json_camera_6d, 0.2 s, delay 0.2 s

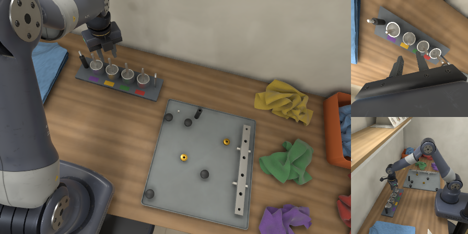R -243 -220 755, -12 37 92, 86 -43 28, 36. Base. Camera 812, 11 -37 -92
{"arm": {"position": [-0.243, -0.220, 0.755], "rotation": [-0.497, -0.825, 0.268, 0.860, -0.426, 0.281], "gripper": 0.036}, "base": [0.000, 0.000, 0.000]}

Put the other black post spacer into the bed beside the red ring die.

{"arm": {"position": [-0.138, -0.173, 0.748], "rotation": [-0.497, -0.824, 0.273, 0.860, -0.427, 0.279], "gripper": 0.036}, "base": [0.000, 0.000, 0.000]}
